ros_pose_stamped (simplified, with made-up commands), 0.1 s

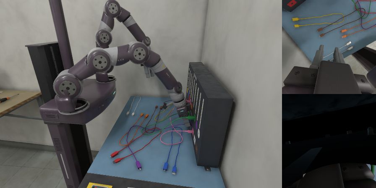R 580 33 63, 37 0 -93, 0 -100 0, 26. L 340 290 256, 18 -16 -97, -68 -74 -1, 30. Base. Camera 464 -731 562, -17 90 -40, 98 17 -3
right_pose: {position: {x: 0.5799, y: 0.0326, z: 0.0633}, orientation: {x: -0.982, y: -0.001, z: -0.190, w: 0.001}}
right_gripper: {position: 0.0256}
left_pose: {position: {x: 0.3398, y: 0.2897, z: 0.2561}, orientation: {x: 0.924, y: -0.361, z: 0.114, w: 0.042}}
left_gripper: {position: 0.0303}
base: {forward: 0.0000, left: 0.0000, turn_left: 0.000}

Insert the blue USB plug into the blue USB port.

right_pose: {position: {x: 0.5719, y: 0.0324, z: 0.0802}, orientation: {x: -0.982, y: 0.012, z: -0.189, w: -0.002}}
left_pose: {position: {x: 0.3399, y: 0.2896, z: 0.2561}, orientation: {x: 0.924, y: -0.361, z: 0.114, w: 0.042}}
base: {forward: 0.0001, left: 0.0001, turn_left: 0.000}
